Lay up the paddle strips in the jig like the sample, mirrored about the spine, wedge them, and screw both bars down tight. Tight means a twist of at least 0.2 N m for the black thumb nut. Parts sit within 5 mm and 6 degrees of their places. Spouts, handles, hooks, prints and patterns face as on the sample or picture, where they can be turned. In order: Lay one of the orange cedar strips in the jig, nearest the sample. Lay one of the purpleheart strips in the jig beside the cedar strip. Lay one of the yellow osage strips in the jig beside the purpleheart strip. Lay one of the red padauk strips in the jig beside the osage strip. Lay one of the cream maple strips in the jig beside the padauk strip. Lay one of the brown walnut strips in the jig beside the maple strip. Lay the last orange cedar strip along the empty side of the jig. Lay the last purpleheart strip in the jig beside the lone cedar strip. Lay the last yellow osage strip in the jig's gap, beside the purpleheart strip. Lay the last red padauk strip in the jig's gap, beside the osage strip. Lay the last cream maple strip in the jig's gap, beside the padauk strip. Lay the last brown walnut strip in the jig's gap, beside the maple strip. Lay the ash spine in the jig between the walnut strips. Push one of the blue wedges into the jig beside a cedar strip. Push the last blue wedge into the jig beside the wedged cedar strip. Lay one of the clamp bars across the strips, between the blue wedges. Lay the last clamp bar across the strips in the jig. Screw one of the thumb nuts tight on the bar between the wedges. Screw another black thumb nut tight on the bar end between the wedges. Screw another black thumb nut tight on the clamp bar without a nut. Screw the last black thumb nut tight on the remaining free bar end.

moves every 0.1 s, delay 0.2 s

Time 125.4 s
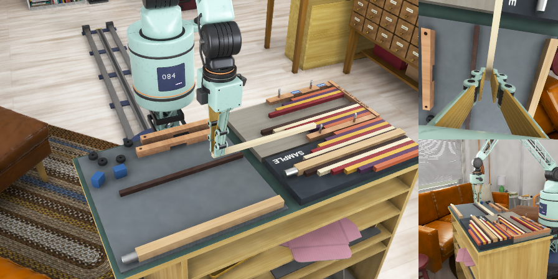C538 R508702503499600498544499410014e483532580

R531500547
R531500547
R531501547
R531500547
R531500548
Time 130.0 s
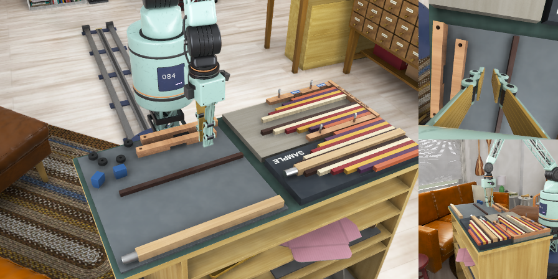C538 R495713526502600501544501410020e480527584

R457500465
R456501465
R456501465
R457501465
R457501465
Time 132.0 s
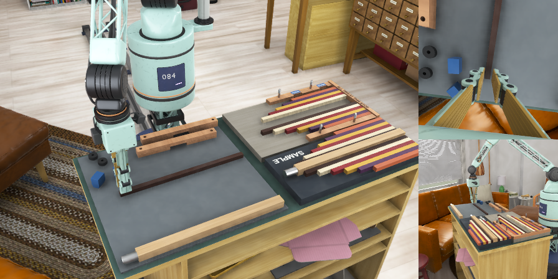C538 R438721481500600500544500410020e443548561

R500503500
hold
R500501500
hold
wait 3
R501489501
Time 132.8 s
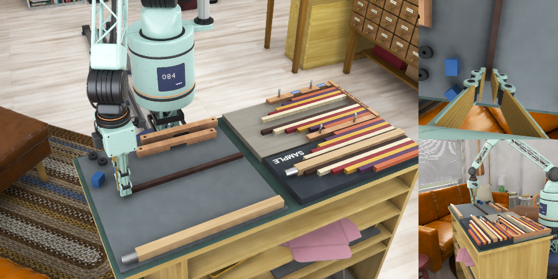C538 R438723481500600499544500410014e443550559

R504477503
R516469512
R529474522
R538483529
R542493533
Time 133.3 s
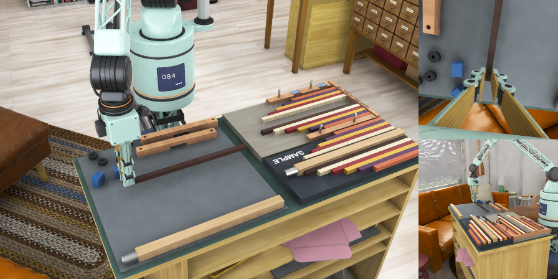C538 R442714484499600498544499410014e444544564

R544500534
R545500534
R544500534
R544500534
R544500534
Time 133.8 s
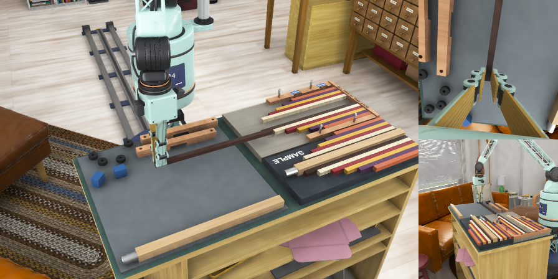C538 R465711502498600497544499410014e459534574

R545500534
R544500534
R544501534
R544500534
R544500534
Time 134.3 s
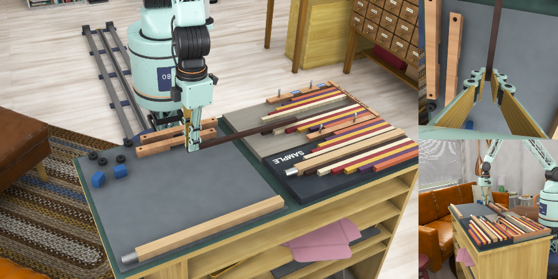C538 R489711520498600498544499410014e474528583

R545500534
R545501534
R545500534
R544500534
R544500534
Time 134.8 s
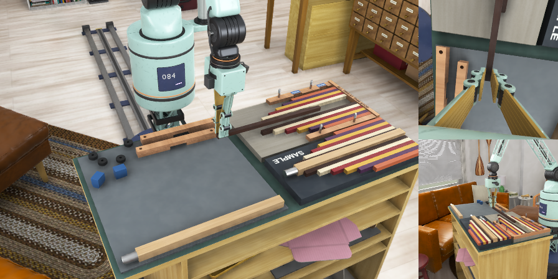C538 R513712538498600498544499410014e490524592

R544501534
R544500534
R542500531
R531503523
R518505513503500498500
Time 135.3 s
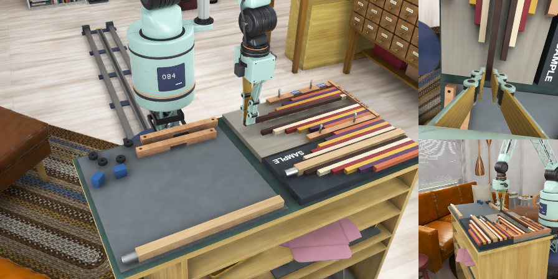C538 R536711556498600498544499410014e506523602

R508504506503500498500
hold
hold
R500500499
R501501499
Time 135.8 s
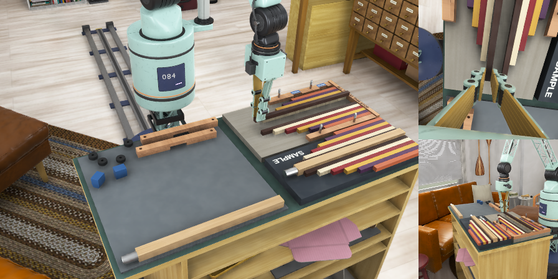C538 R544713561499600500544501410014e512524605

R501508499
R502514500500500499500
R502514500
R500510502
R500507503
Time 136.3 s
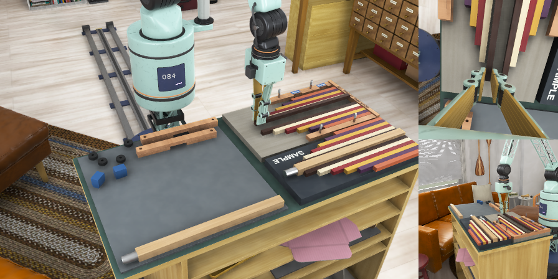C538 R544717561499600500544500410014e513526603

R500505503499500500510
R500502502500500500506
R500501502
hold
hold
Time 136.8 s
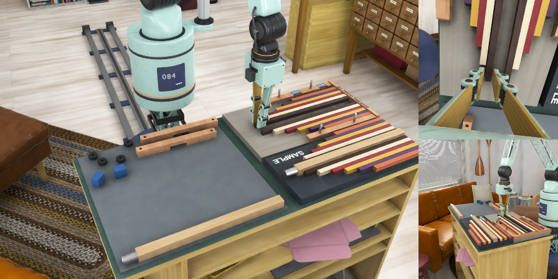C538 R544720562500600500544500410020e515528602

hold
R500490498
R498480494
R492478481
R487486466500500500519
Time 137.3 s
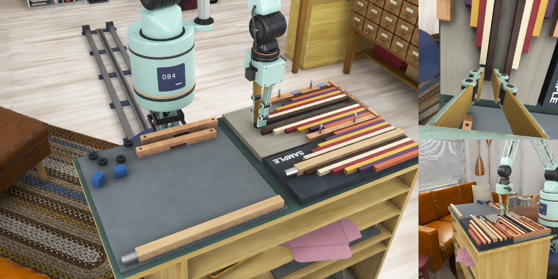C538 R544717561500600500544500410020e514527602

R483494455
R481498451
R481501449
R481501449
R480500449
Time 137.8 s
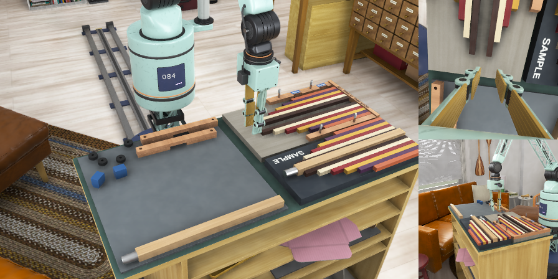C538 R536711541500600501544501410039e505526597

R480500450
R481501450
R481501450
R481501450
R481500450
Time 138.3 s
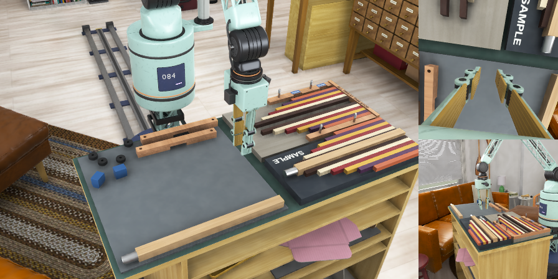C538 R525711514500600502544501410039e496534583

R481501449
R481501449
R481501449
R480501450
R481501450
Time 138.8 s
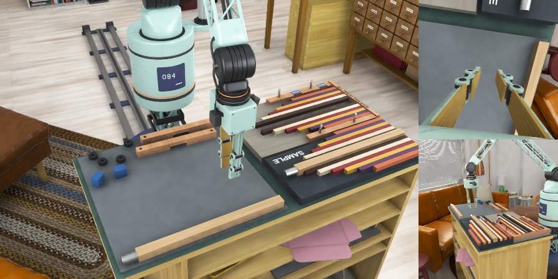C538 R515711488500600502544502410039e489545570

R481501450
R482502450
R481502449
R482501451
R483502455
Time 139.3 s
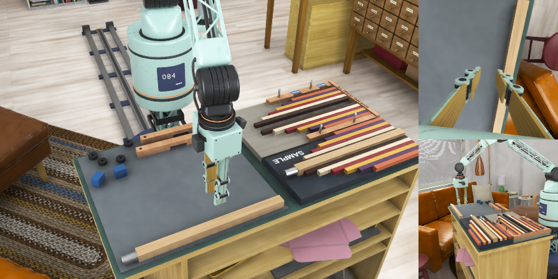C538 R504711461500600502544502410039e482559557

R489506468
R494511482
R499507493
hold
R501500500
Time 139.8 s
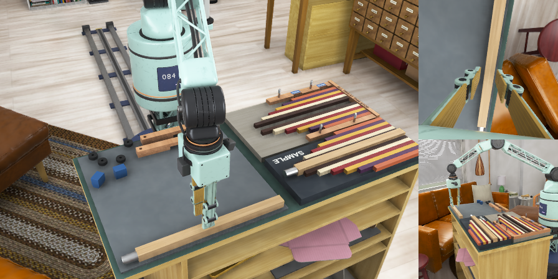C538 R497714444500600501544501410039e477575546

hold
hold
hold
R501508500
R502515500
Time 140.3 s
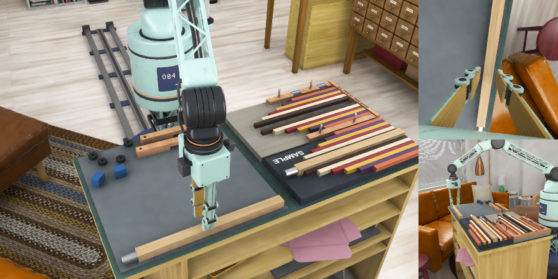C538 R497714444500600500544500410039e477574547

R501517500501500500500
R500511500500500500479
R500506500
R500503500
R500501500
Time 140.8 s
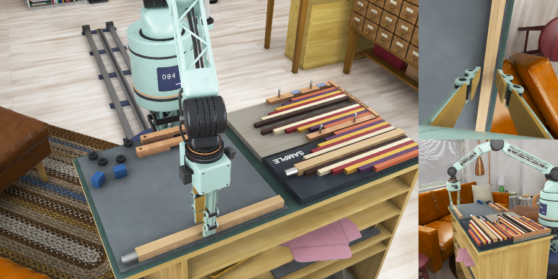C538 R498720444500600500544500410039e478578545

hold
hold
hold
hold
R500488501
R502474503
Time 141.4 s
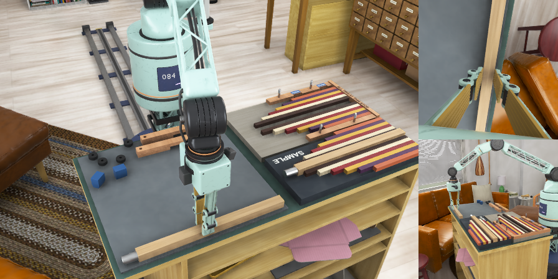C538 R498721444500600500544500410027e478578545

R508460512
R514457522501500500500
R521463534
R527474542
R530487547
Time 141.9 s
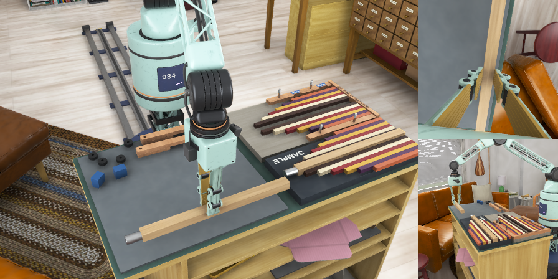C538 R502705450500600499544499410027e479566551

R530493548
R531497549
R531499549
R531500549
R531499548
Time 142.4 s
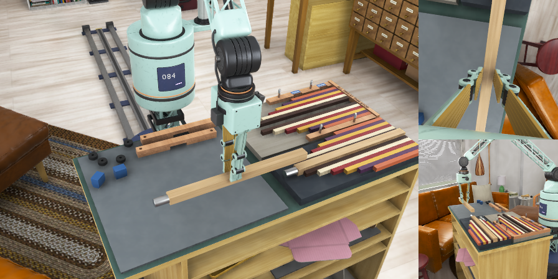C538 R518699475500600498544499410027e488547567

R531499549
R530499548
R530500548
R531500549
R531500549
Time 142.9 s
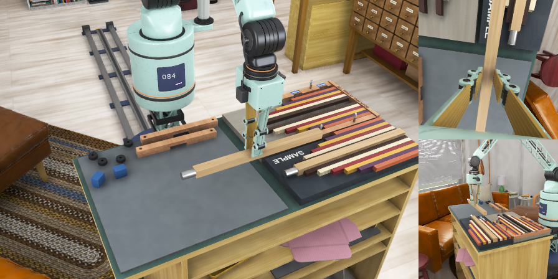C538 R535699501499600499544499410027e498537581

R531499548
R531499548
R531499548
R530500549
R530500548
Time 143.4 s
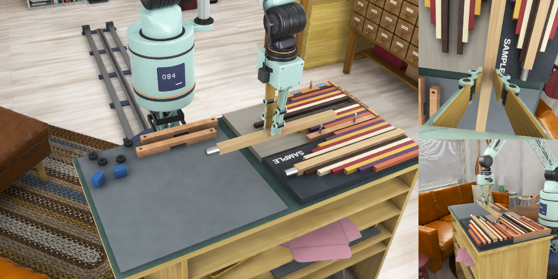C538 R552699527499600499544499410027e508529595

R531499548
R531499548
R531500548
R531501548
R529508546
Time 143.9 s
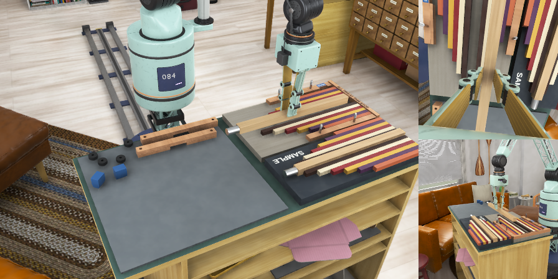C538 R568699553499600499544499410027e518524609

R527516541
R518523526
R508524512
R502515502
hold
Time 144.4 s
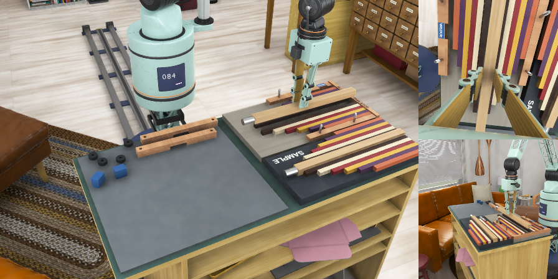C538 R581707573499600499544500410027e529525619

R500499499
hold
hold
hold
R501506502
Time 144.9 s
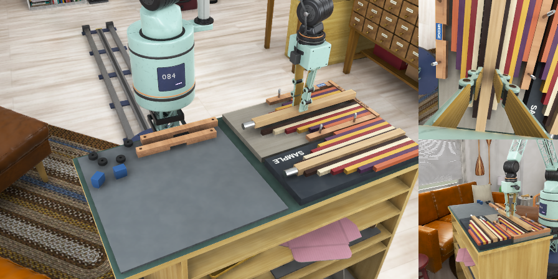C538 R581709573500600500544500410027e531527617

R502513503
R502515502
R501511501
R501507500
R502506500500500500510
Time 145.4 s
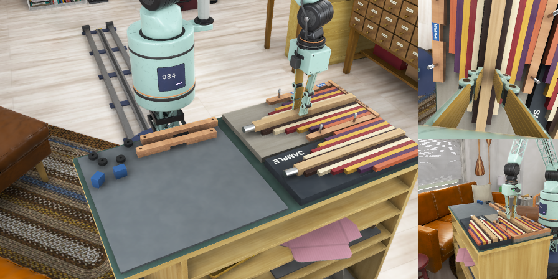C538 R582714574499600500544501410027e534530616

R502503500500500500509
hold
hold
hold
hold
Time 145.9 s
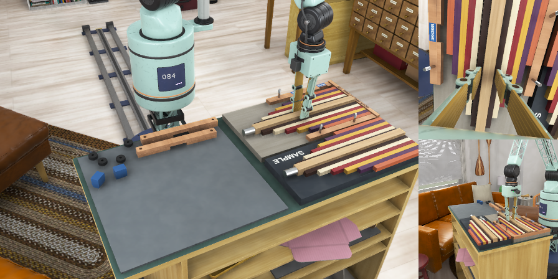C538 R582716574500600500544500410036e535532614

R498490499
R494481497
R479480490
R464489482
R455496477
R452498476500499501500
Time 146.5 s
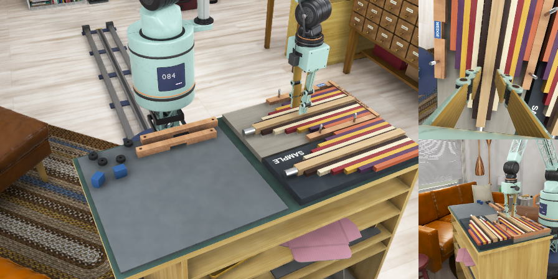C538 R578710572500600500544500410036e530528616

R450500476
R450500475
R450500475499499501500
R451500475
R449500475
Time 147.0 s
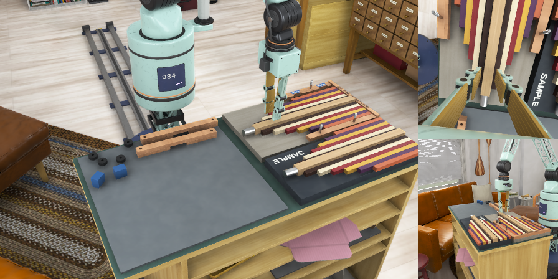C538 R553709559501600501545500411036e514524607

R450500475
R450501475500499502500
R450501475
R450501475499499502500
R450500476
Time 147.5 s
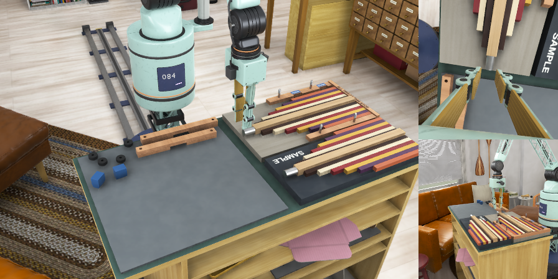C538 R526709546502600501546500411036e497522598

R450500475
R450500474
R451500475499499502500
R450501475
R450501475
